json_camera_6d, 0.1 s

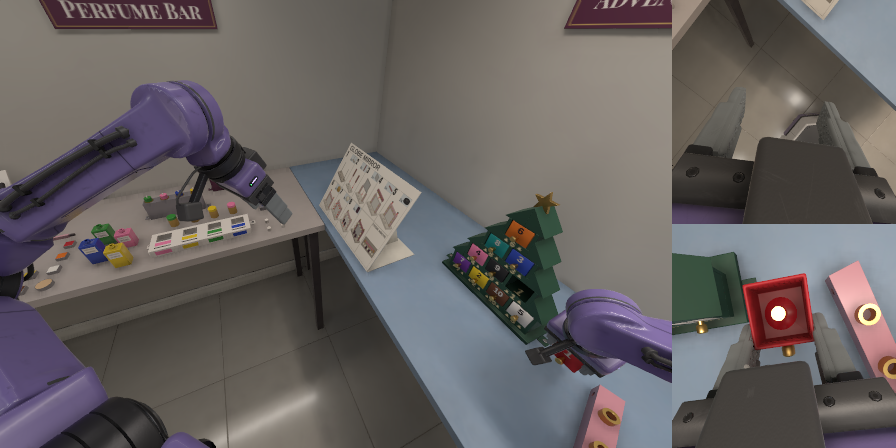R 480 263 498, 43 58 69, 39 57 -72, 53. L -129 -31 470, 28 46 84, 80 37 -47, 72. Base. Camera 1468, 0 -78 -62
{"right": {"position": [0.480, 0.263, 0.498], "rotation": [0.812, -0.583, -0.020, 0.392, 0.572, -0.720], "gripper": 0.053}, "left": {"position": [-0.129, -0.031, 0.470], "rotation": [0.531, -0.807, 0.260, 0.800, 0.375, -0.469], "gripper": 0.072}, "base": [0.000, 0.000, 0.000]}

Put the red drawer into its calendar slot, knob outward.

{"right": {"position": [0.429, 0.251, 0.508], "rotation": [0.813, -0.581, -0.017, 0.393, 0.572, -0.720], "gripper": 0.050}, "left": {"position": [-0.129, -0.031, 0.470], "rotation": [0.530, -0.807, 0.260, 0.800, 0.374, -0.470], "gripper": 0.072}, "base": [0.000, 0.000, 0.000]}
